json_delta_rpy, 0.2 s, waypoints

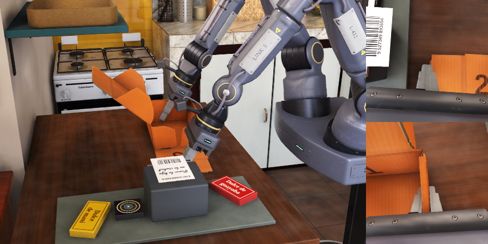R 535 -186 23, 51 -2 -86, -4 -100 0, 9. L 556 187 26, 50 -3 -87, -6 -100 0, 0. Base. Camera 763 1156 540, -20 -91 -37, -98 22 -1

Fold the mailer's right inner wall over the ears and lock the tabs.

{"right": {"position": {"x": 3.6, "y": -1.0, "z": -2.2}, "rotation": {"roll": 0.2, "pitch": -0.4, "yaw": 0.0}, "grip": 0.06}, "left": {"position": {"x": 2.2, "y": -1.1, "z": -1.2}, "rotation": {"roll": 0.0, "pitch": 0.1, "yaw": 0.0}}, "base": {"forward": 0.3, "left": -0.8, "turn_left": 0.0}}
